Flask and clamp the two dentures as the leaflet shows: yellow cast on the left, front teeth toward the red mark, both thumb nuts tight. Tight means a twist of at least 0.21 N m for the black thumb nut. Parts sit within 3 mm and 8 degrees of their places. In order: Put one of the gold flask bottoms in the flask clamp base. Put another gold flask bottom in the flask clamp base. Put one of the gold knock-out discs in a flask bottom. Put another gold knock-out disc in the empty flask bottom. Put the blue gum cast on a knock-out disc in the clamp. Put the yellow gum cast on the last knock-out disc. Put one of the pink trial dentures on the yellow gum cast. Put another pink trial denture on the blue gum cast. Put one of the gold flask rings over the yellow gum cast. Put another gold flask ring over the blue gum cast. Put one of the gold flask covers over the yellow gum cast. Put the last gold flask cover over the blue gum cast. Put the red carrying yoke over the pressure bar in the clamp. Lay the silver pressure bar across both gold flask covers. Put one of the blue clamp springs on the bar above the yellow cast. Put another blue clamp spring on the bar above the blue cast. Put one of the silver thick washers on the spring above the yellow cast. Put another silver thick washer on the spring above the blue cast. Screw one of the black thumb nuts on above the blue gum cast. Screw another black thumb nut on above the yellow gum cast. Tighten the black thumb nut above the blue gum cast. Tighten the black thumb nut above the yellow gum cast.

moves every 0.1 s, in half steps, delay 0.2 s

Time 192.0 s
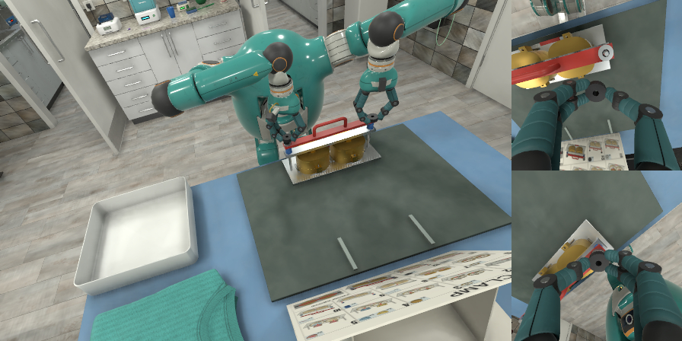C544 R500630413500600502412499547019t500482645i512519646m488519646e427585414 L564624420500600500600500501020t500519644i512482646m488483646e621572467

L504528508504492500500
L500516500
L500504500
hold
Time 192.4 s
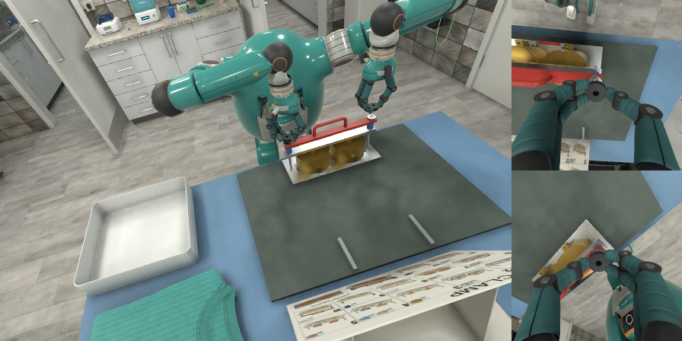C544 R500630413500600502412499547019t500482645i512519646m488519646e427585414 L567625430500600501596500527020t500519644i512482646m488483646e625576474

hold
hold
L496506500
L494512500498500500500
L496512500
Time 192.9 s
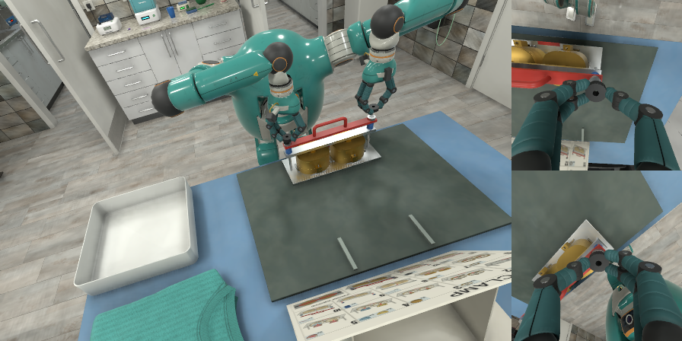C544 R500630413500600502412499547019t500482645i512519646m488519646e427585414 L567626430500600501596500527020t500519644i512482646m488483646e625576474

L498510500
L500510502
L500510500
L500506500
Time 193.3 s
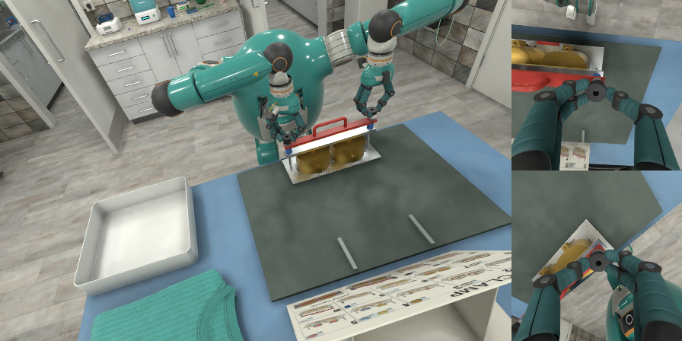C544 R500630413500600502412499547019t500482645i512519646m488519646e427585414 L566629430500600500596500527020t500519644i512482646m488483646e625576474

hold
hold
R498504498500542500500t500529485i500475489e498484506 L498500502500546500500
R498504498502586500500 L498500500498592500500t500471486i500524489
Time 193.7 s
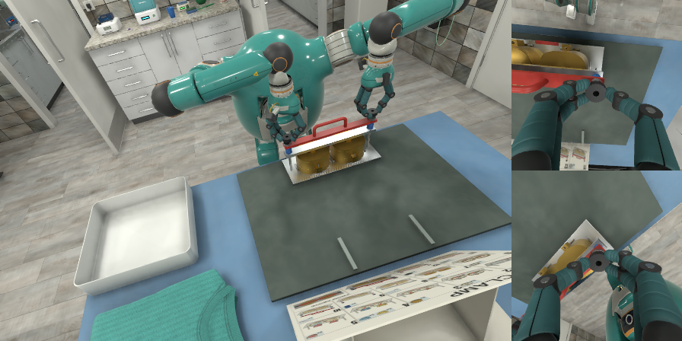C544 R500630413500600502412499547019t500482645i512519646m488519646e427585414 L566630430500600500596500527020t500520644i512483646m488483646e626577474

R496504498502606500500 L498502500498610500500
R496504498500606498500e488480510 L498502502498612498500
R496504498500608500500 L498500502500614498500
R496504498500608500500 L498500502500614500500i500523490m500524490
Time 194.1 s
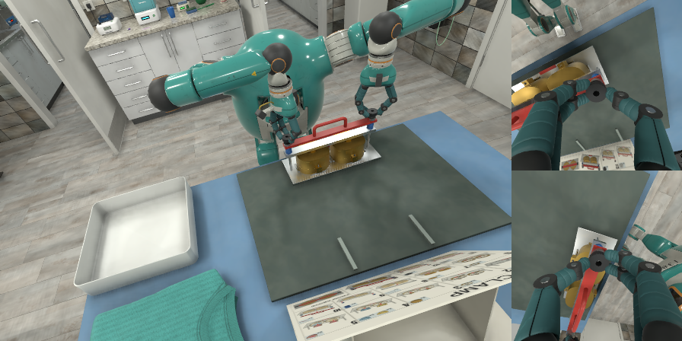C544 R500630413501600502453498588019t500482645i512519646m488519646e426582415 L566630430499600499594500466020t500520644i512483646m488484646e626577474

R496504498500606498500e490476512 L498502500500612500500
R496504500500608498500t500528486i500476490m500475489 L498502502498612500500
R496504500502608500500e492474514 L498502502498614500500
R496504500502608500500 L500502500498614500500e500502502
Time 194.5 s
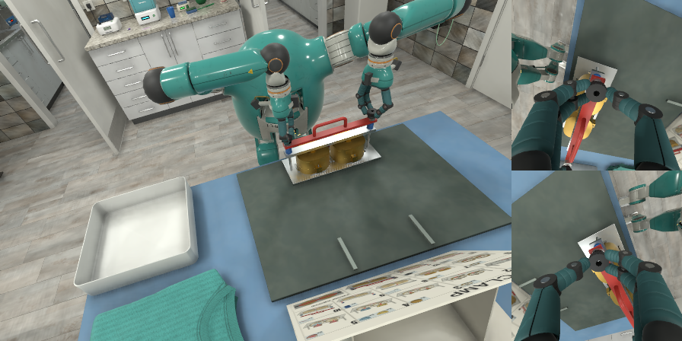C544 R499630412503600501528499596019t500482645i512519646m488519646e424577418 L566630430499600500539500408020t500520645i512483646m488484646e626579473

R496504500500608500500 L500500500498612500500
R496504502500608500500 L500500500498612500500
R496504502500608498500e500472516 L500502500500612500500
R498504502500606498500 L500502500498612500500
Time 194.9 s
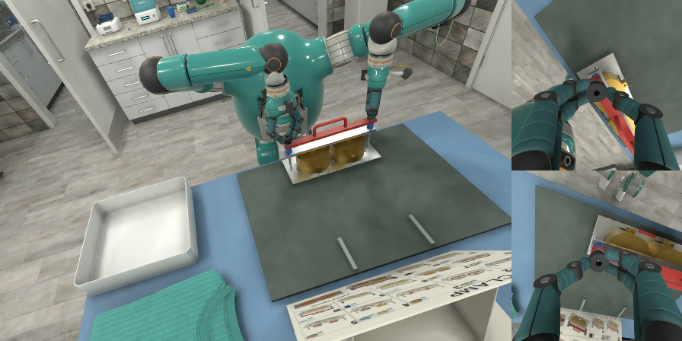C544 R499630413503600499588498548019t500482645i512519646m488519646e423572421 L566630430499600500459499409020t500520645i512483646m488484646e627579473

R498504502502606500500e504472516 L498502500498612500500
R498504502502608500500 L498502500498612500500
R498504502500608500500e508470518 L498502500498612502500
R498504502500606500500 L498502500498610502500
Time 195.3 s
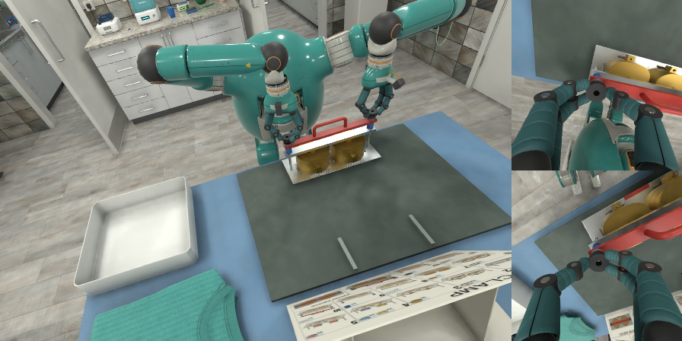C544 R499630413502600498596498472019t500483645i512519646m488519646e424566424 L566630430499600500405500468020t500520645i512483646m488484646e627580472

R500504502502606500500e512472520 L498502500500610502500e500498500
R500504500502608498500 L498502500500612500500
R500504500500608498500e508488508 L498500500498612500500
R500504500500608500500 L498502500498612502500
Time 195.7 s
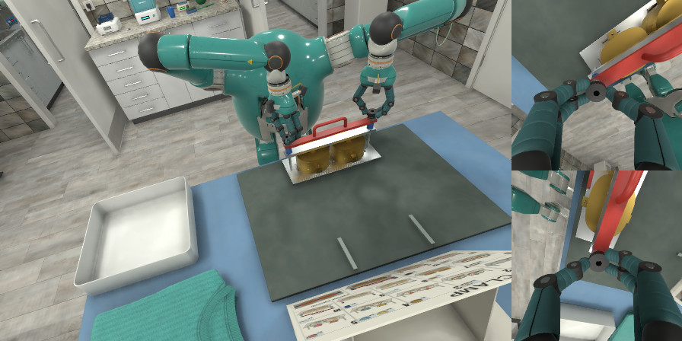C544 R499630414500600498549498413019t500483645i512519646m488519646e426560427 L566630430499600501412499547020t500520645i512483646m488484646e627580472

R500504500500606500500e508498500 L498502500500612502500
R500504500500608500500 L498502500500612502500
R500504498502608500500e504504496 L496502500500612500500
R500504498502606500500 L498502502500610500500
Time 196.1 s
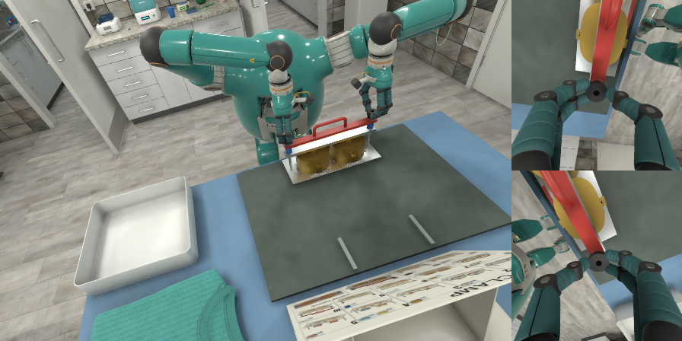C544 R500630414499600498473498404019t500482645i512519646m488519646e428557429 L566630430500600501475499597020t500520645i512483646m488484646e627581472

R500504498500606500500 L498502502500612500500e500500500
R498504498500600500500 L498502502500604502500
R498504498500564500500 L498502502500568502500
R498504500500526500500
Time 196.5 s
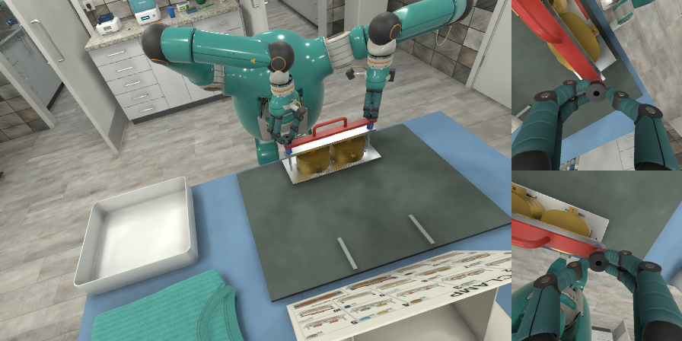C544 R500630414498600500414499449019t500482645i512519646m488519646e430556430 L566630430500600500553499585020t500520645i512483646m488484646e627582471

hold
hold
Rt500522491i500482493m500481493 Lt500477490i500517493m500518493
Rt500508497i500493498m500493498 Lt500492497i500506498m500506498
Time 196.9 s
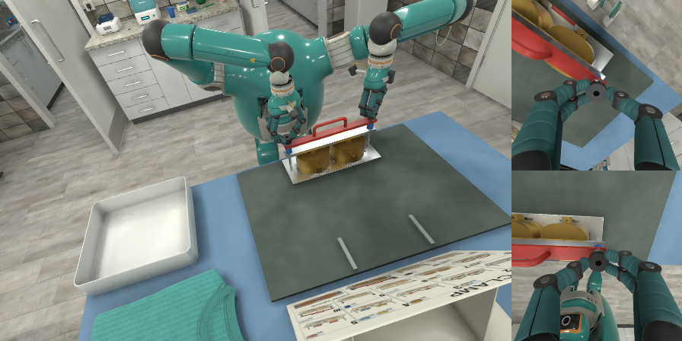C544 R500630413499600500406499467021t500481645i512519646m488519646e430554431 L566630430500600500569500573022t500521645i512482646m488483647e627582471

Rt500499500i500501500m500501500 Lt500501500i500499500m500499500
Rt500498500i500502500m500502500 Lt500502500i500498500m500498500
Rt500498500i500503500m500503500 Lt500503500i500497500m500497500
Rt500498500i500503500m500503500 Lt500503500i500497500
hold
Rt500499499i500501500m500501500 Lt500499500m500499500
R500500500500492500500i500499500m500499500 L500500500500492500500
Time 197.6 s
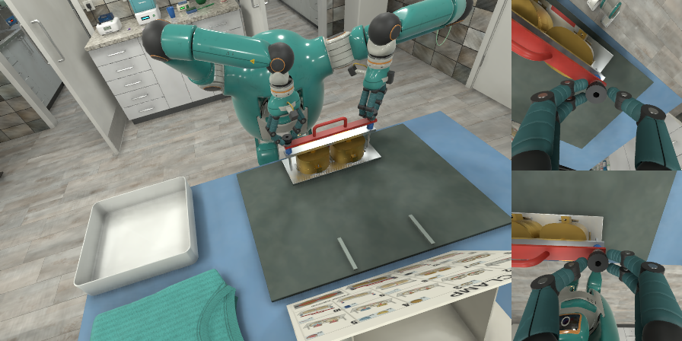C544 R500630413499600500406499467027t500478646i512523646m488522646e430555431 L566630430500600501569500573028t500524645i512479646m488479647e627582471

R500500500500456500500t500498500i500499500m500500501 L500500500500456500500
R498500502500416500500i500500501m500501500e490520484 L500500500502414498500
R498500502500398502500t500498501i500501501 L500500498502394498500
R498500502500394500500m500501500 L498500498502388500500m500501500
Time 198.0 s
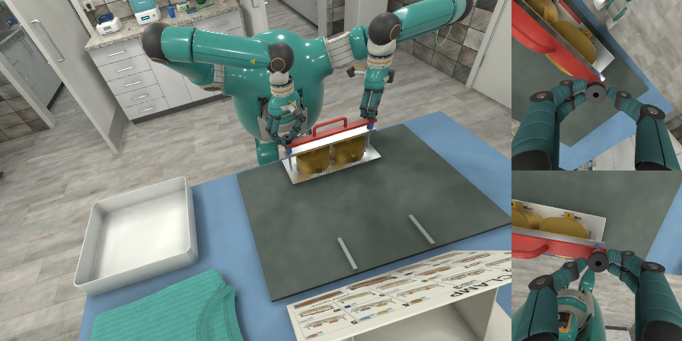C544 R500630414499600500415499448029t500477645i512522646m488523646e430556430 L566630430500600501551500586028t500523645i512478646m488479647e627582471

R496502500500394500500t500499500e488524484 L500500500500388500500i500499500m500498500e500494506
R496500500498392500500 L500500500500388500500t500501500
R498500502498394502500 L500500500500390500500i500498500
R498500500500394502500e490526484 L500500500502390500500
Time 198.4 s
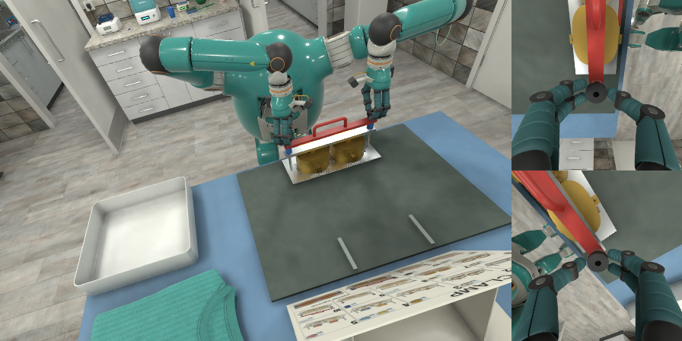C544 R499631414499600499477499403031t500475646i512523647m488524646e427561426 L566630430500600501472499596028t500523645i512478646m488478647e627581471

R498500498500392502500 L500500500502390500500t500501500
R496500498500392500500 L500500500502390500500e498492504
R498502498500394500500 L500500500502388500500t500501501
R498500498500394500500e494524488 L500500500500390500500
